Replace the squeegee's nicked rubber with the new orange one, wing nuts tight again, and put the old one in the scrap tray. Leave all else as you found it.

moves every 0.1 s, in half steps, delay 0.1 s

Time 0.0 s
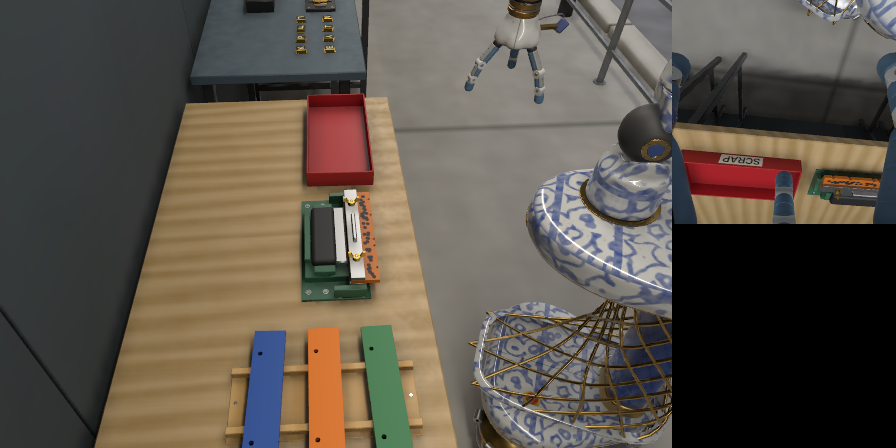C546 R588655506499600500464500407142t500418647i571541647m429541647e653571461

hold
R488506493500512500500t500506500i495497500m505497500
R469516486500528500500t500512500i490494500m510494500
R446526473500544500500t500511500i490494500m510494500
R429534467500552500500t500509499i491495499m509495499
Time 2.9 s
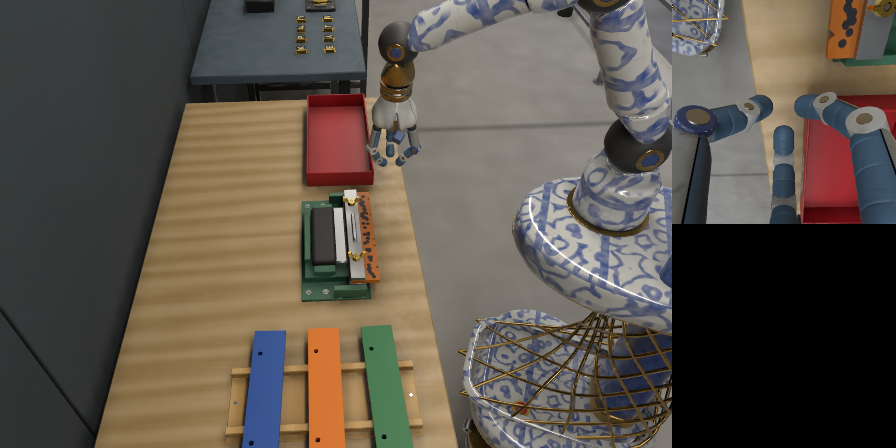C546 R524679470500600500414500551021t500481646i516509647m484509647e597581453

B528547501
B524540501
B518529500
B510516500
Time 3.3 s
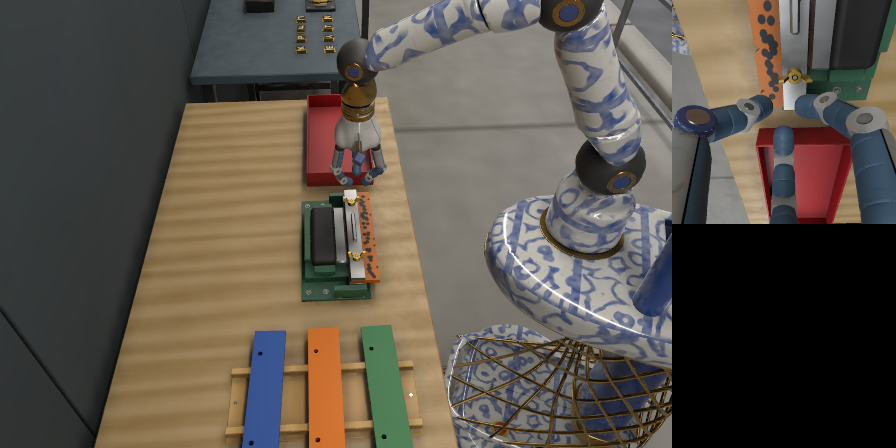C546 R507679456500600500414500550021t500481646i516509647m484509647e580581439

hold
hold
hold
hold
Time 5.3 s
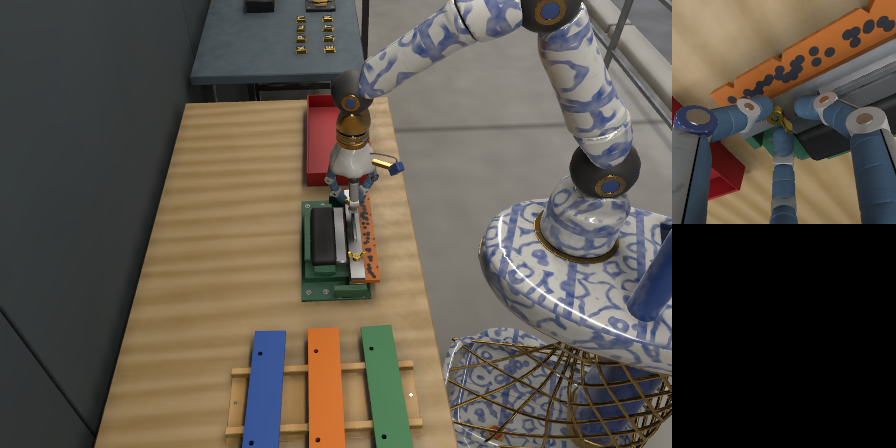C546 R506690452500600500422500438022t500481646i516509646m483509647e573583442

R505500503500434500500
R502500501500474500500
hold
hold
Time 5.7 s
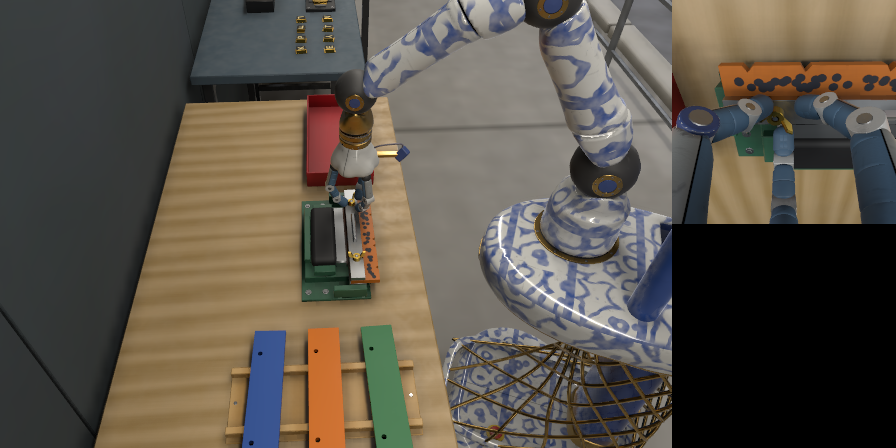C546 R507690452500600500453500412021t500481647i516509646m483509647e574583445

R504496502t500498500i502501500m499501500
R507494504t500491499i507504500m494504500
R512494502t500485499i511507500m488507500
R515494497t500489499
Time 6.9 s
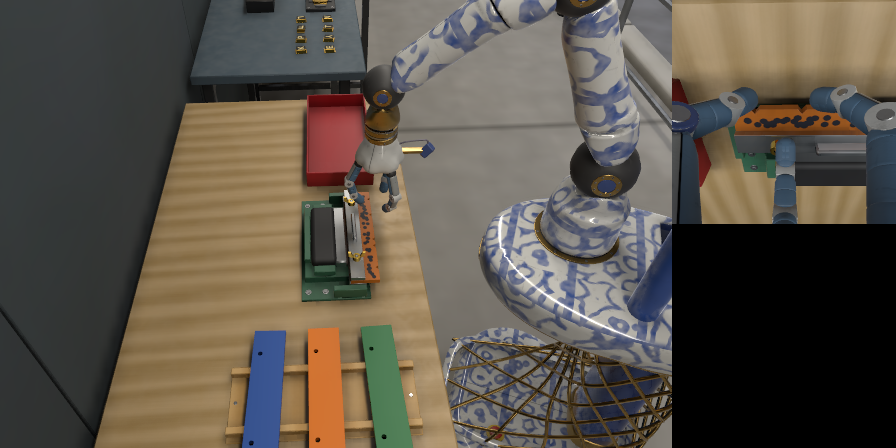C546 R519688454499600500452500412048t500469646i527516647m472518647e584578443

R465500531m501497500
R455500512m499498500
R457500486m497499501
R470500468
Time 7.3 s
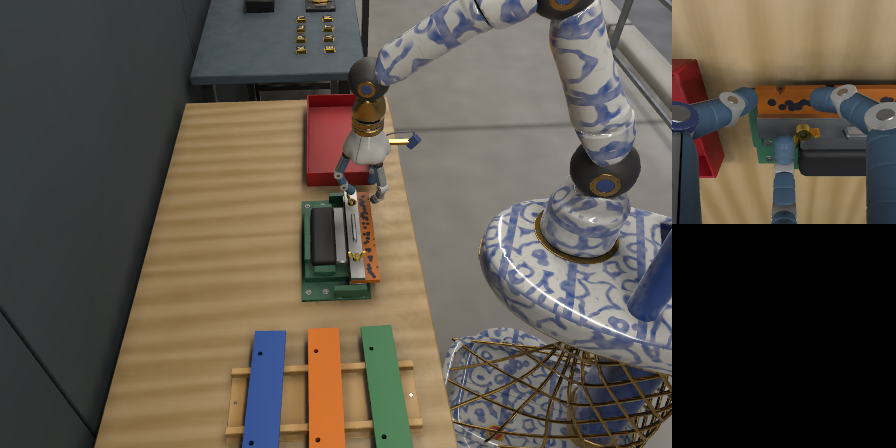C546 R511688459500600500452500412045t500468646i527516647m476514646e579580446

R491500457m497502501
R512500457m497503501
R531500467
R544498485m500503500
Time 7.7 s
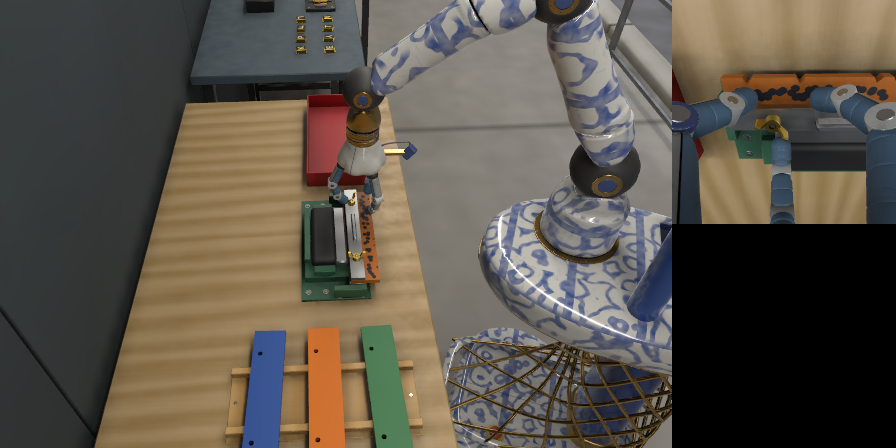C546 R511688451500600500452500412048t500469646i527516647m470514647e578581444

R543498512m502502500
R535498532
R512500545m503499499
R490500544
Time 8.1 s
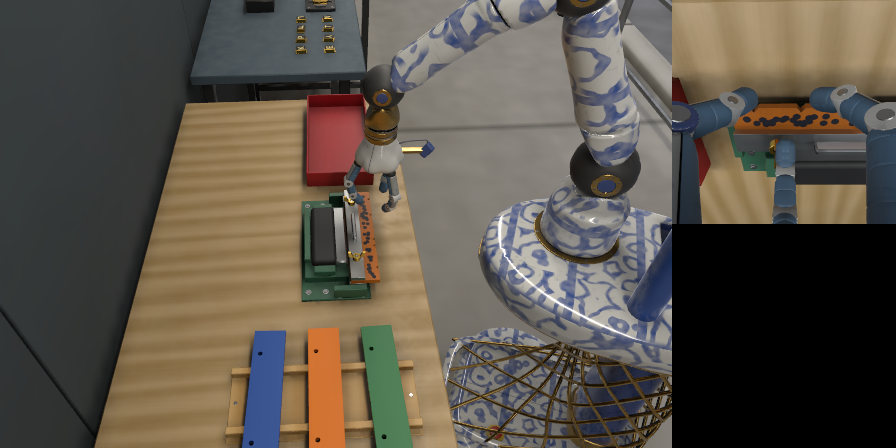C546 R518688454499600500452500412049t500469646i527516647m471519647e584578443

R469500533m502497499
R456500515m500497500
R456500490m498498501
R466500470m497499501
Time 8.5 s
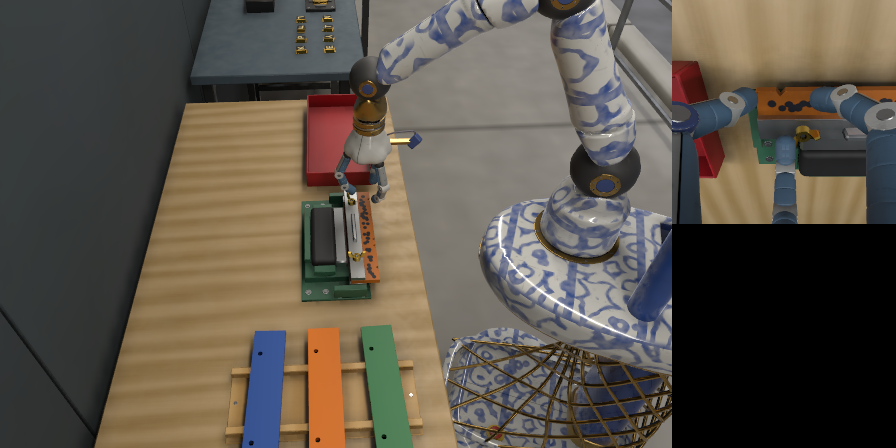C546 R512688459500600500452500412045t500469646i527516647m476515646e580580446

R487500457m496501501
R509500455m497502501
R531500464m498503501
R543498484
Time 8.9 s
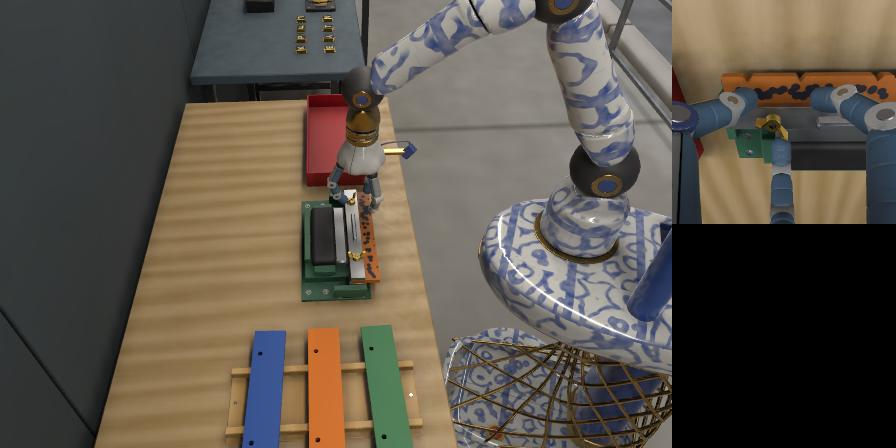C546 R510688451500600500452500412048t500469646i527516647m470514647e578581444

R545498509m502502500
R537498529m503501499
R516500543m503499499
R493500546
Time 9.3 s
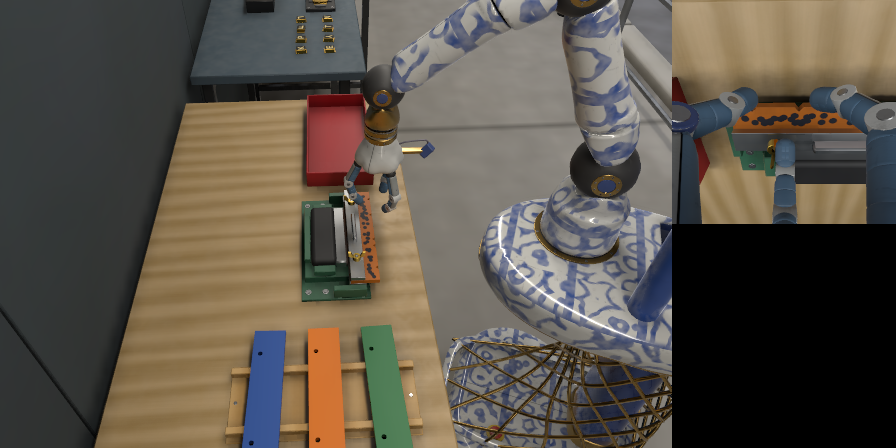C546 R518688453499600500452500412049t500469646i527516647m472519647e584578443

R471500537
R458500518m500497500
R455500494m498498500
R462500473
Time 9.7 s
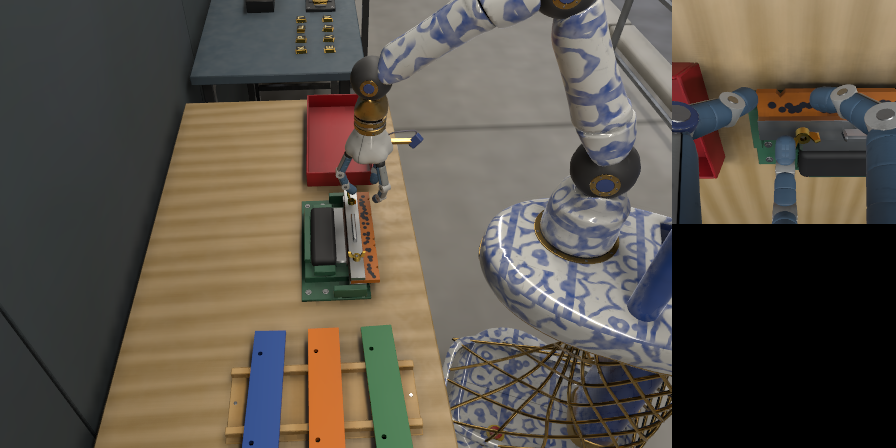C546 R512688459500600500452500412045t500469646i527516647m475515646e580580446

R483500457m497501501
R504498454
R527498462
R542498482m500502500
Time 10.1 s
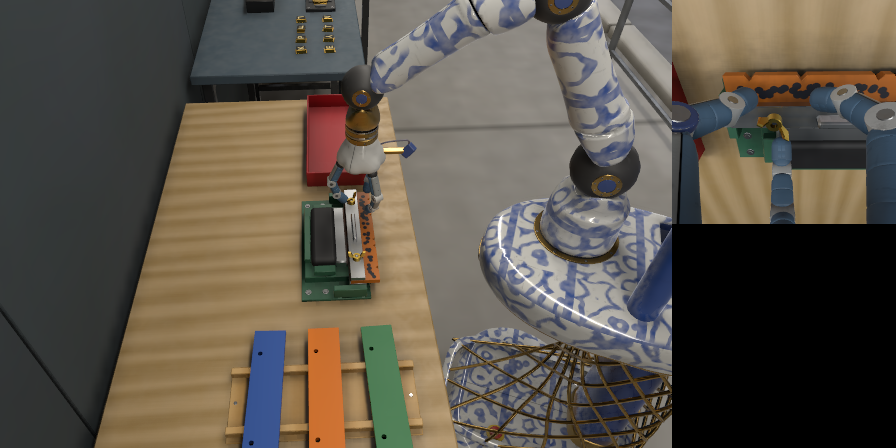C546 R510688451500600500452500412048t500469646i527516647m471514647e578581444

R546500504m502502500
R539500525
R518498542
R497498548m502498499
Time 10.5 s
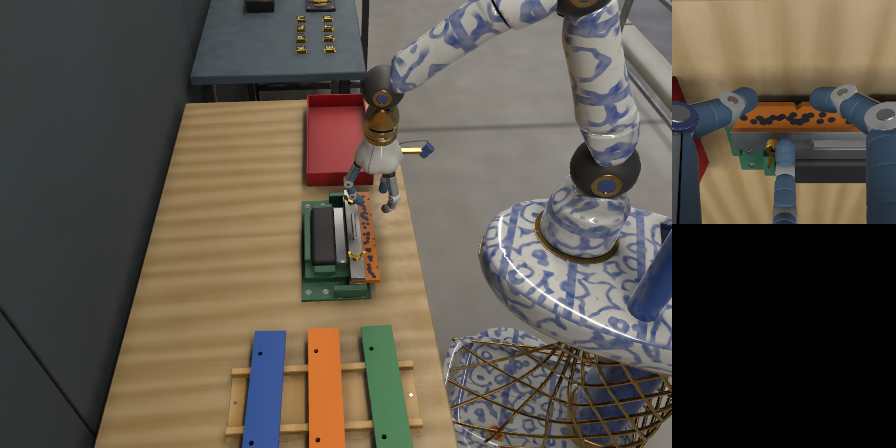C546 R518688453499600500452500412049t500469646i527516647m472518647e584578443

R475500539
R459500521m500497499e465516506
R454500496m498498500e465516497
R461500475m497499501
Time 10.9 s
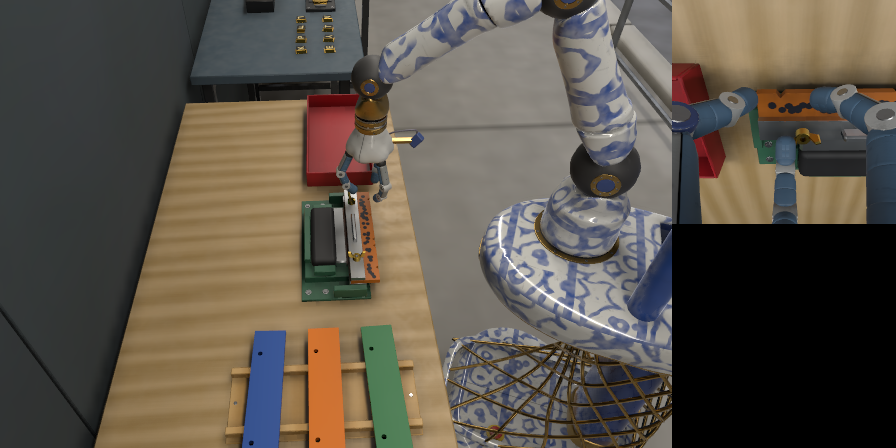C546 R513687459500600500452500412045t500469646i527516647m475515646e581580446

R481500460500500500500
R500500457m497502501
R524500468m499502501
R535498485m500501500
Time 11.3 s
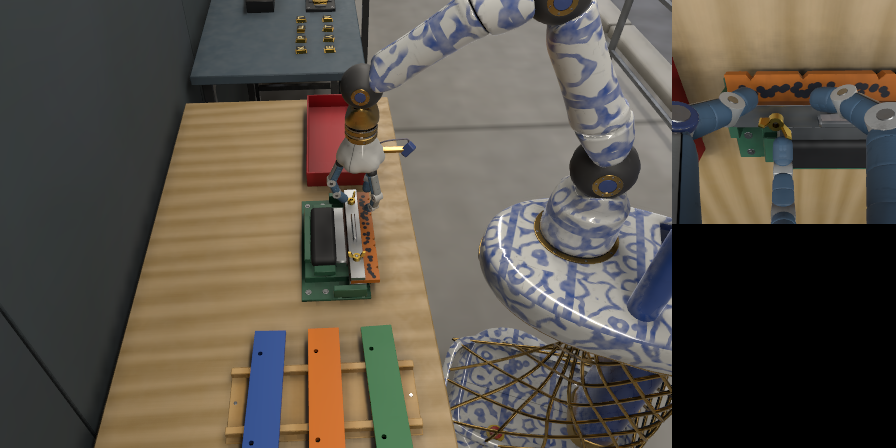C546 R510688451500600500452500412047t500469646i527516647m472515647e577581444

R528498495
hold
hold
hold
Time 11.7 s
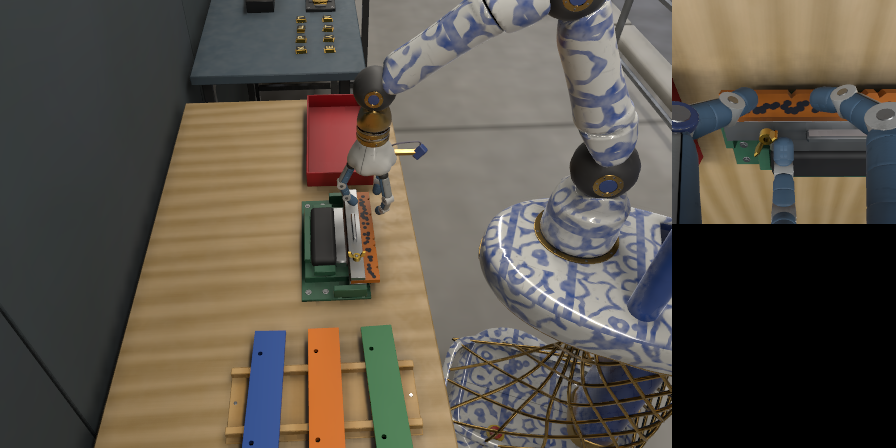C546 R514687450500600500452500412047t500469646i527516647m472516647e581579442

R500490500t500502500i498499500m502499500
R498480495500504500500t500508500i493496500m507496500
R494478481500526500500t500512500i490494500m510494500
R490484463500550500500t500506500i495497500m505497500
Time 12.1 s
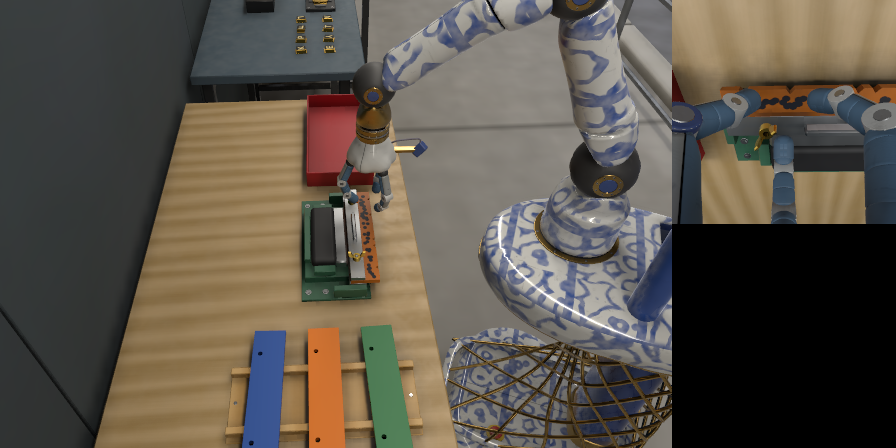C546 R514685449500600500450500414039t500473646i524514647m476514647e582578442

R485492440500572500500t500511496i486492494m515492494
R479498421500584500500t500502500i498499500m502499500
R477500412500594500500t500506498i492495497m508495497
R476500414500598500500t500518491i479488486m521488486
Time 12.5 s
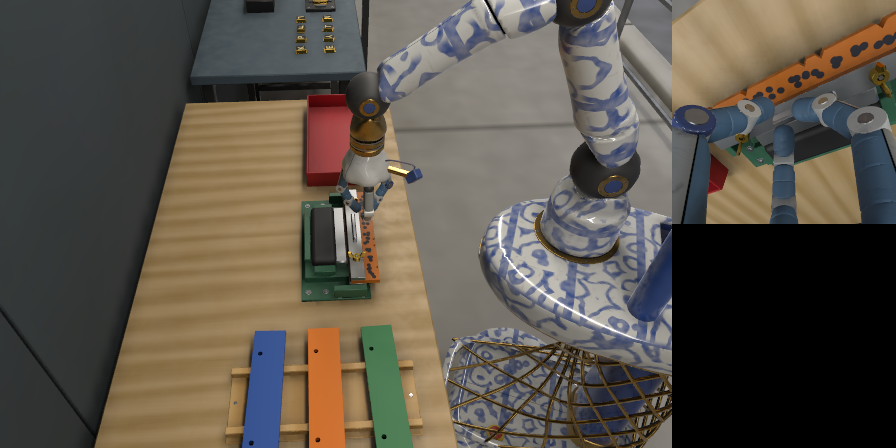C546 R511683436500600500413500451018t500482645i514508645m486508645e581579437

R481502426499598502500t500500501i499500500m501500500
R485500440501596503500t500508496i489494494m511494494
R490500460499590502500t500491505i510506506m490507506
R493500476499578502500
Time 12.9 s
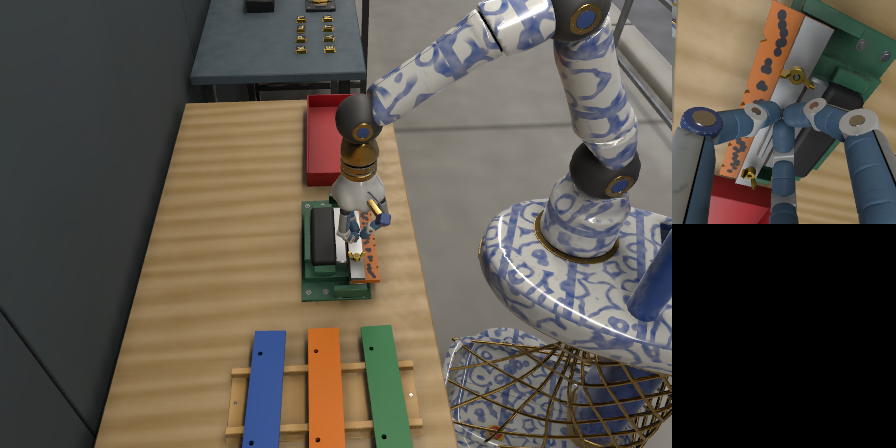C546 R507683421500600501402500518000t500490642i506503641m494503641e578580430

R496500486500552500500i509506505m491506505
R499498490500530500500
hold
hold
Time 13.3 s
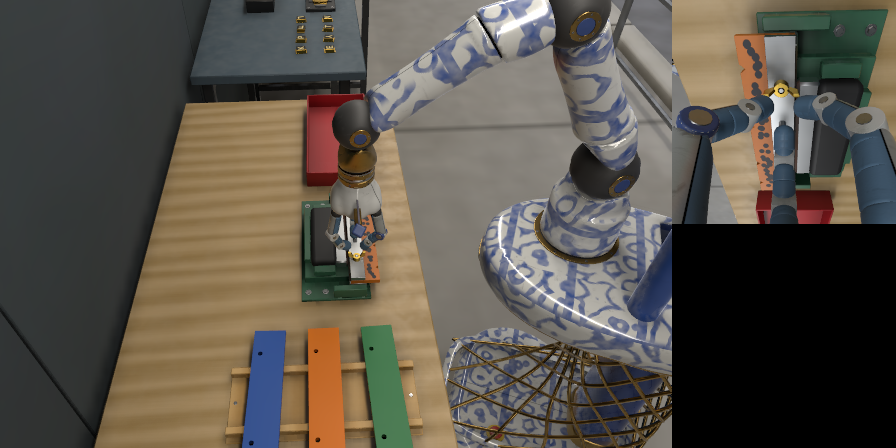C546 R506683418500600500413500550020t500482647i515509646m485509646e577581427

hold
R497508489500500500500
R491516479
R492524482
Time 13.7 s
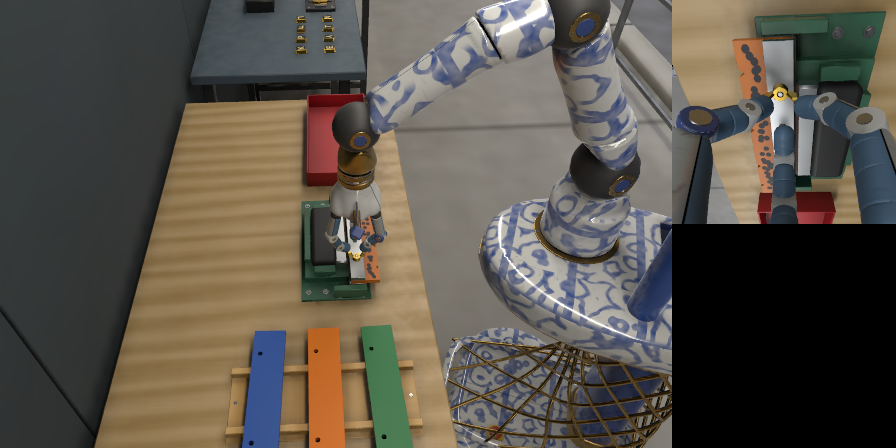C546 R506685417500600500413500550020t500482647i516509646m484509646e576581427

R497526494
R502522501
R502516501499494502500
R504508497499456502500
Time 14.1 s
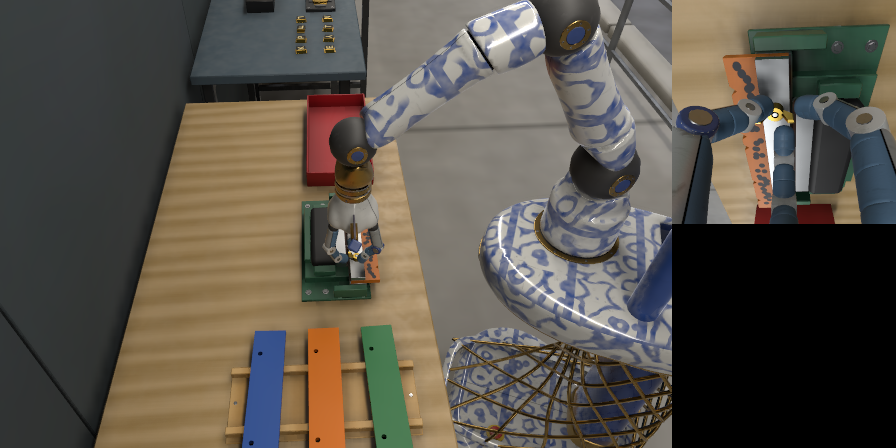C546 R505689416500600500413500550020t500482647i516509646m484509646e573583425

R505502496500416500500
R505500496500394500500
R506500497500390500500
R510500499501388498500
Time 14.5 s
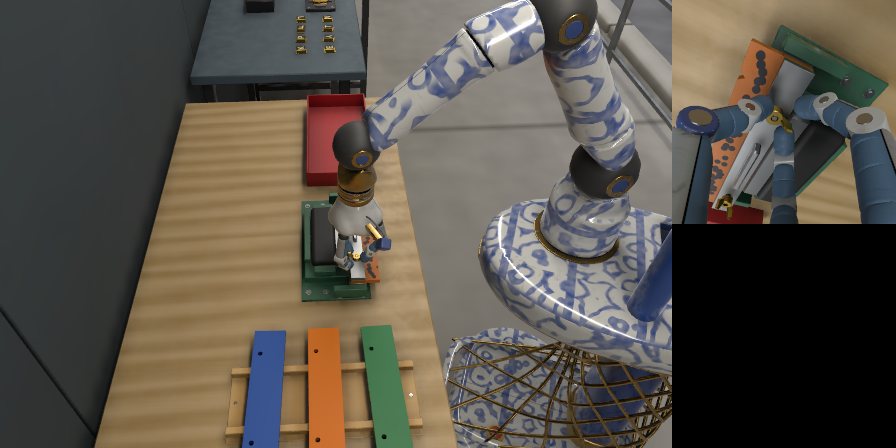C546 R506690415499600500400499493021t500482647i516509646m484509646e573583428

R509500500501388498500
R508500502501388498500
R507498504498394499500
R505500503498432499500t500499500
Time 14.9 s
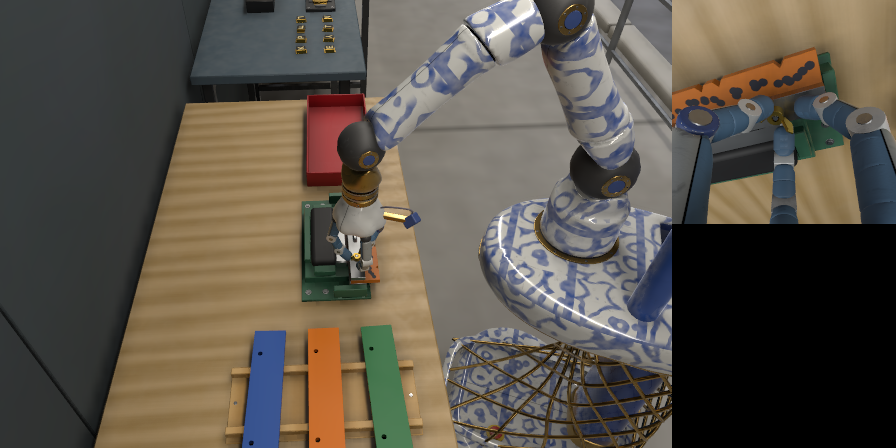C546 R508690415500600500436500423021t500482647i516509646m484509646e573583432

R502500501500474500500
hold
hold
R504496502t500497500i503502500m497502500
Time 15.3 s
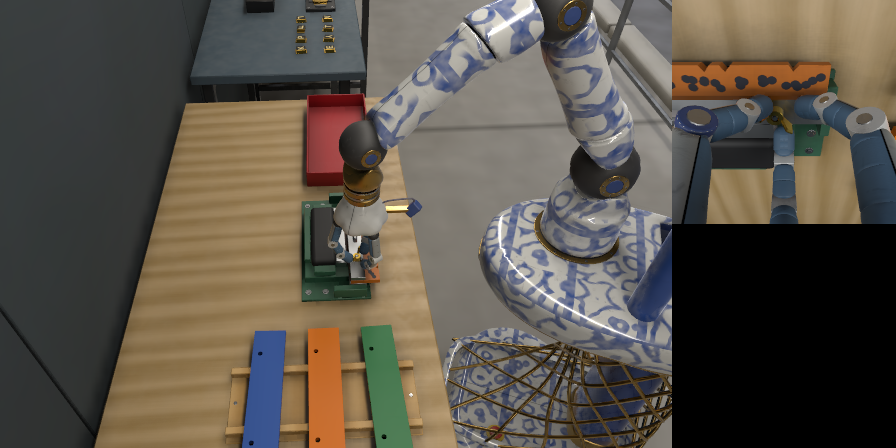C546 R508690415500600500453500412021t500481647i516509646m484509646e574582434

R507494504t500490500i508504500m492504500
R512494502t500485500i511506500m489506500
R514494499t500490500
R518496492
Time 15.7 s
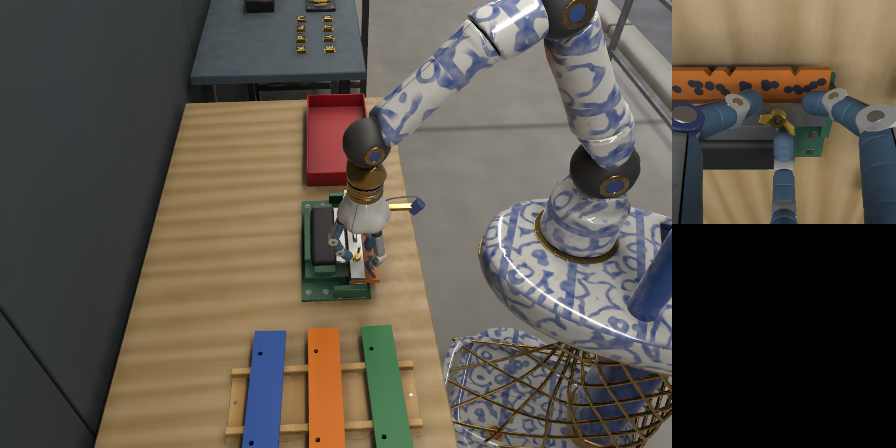C546 R510689415499600500453500412040t500470647i523513646m476513646e575582434

R522498485
R531498485
R541498492m501501500
R539498512
